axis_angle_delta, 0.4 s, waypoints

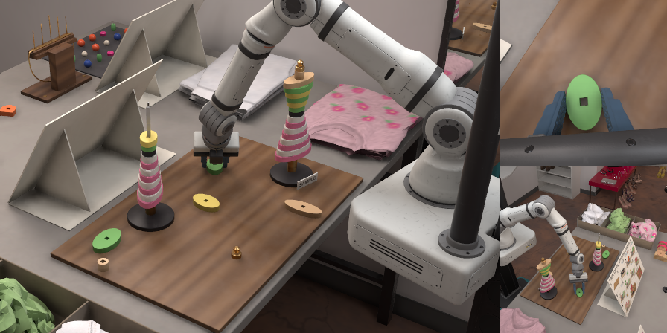R 646 102 30, 37 -34 -86, -68 -73 0, 41. Camera -638 1394 1144, 57 -63 -52, -73 -69 4

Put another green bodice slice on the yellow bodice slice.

position: -0.1 0.2 1.6; rotation: 0.78 0.16 -0.61 0.1; gripper: 3.1
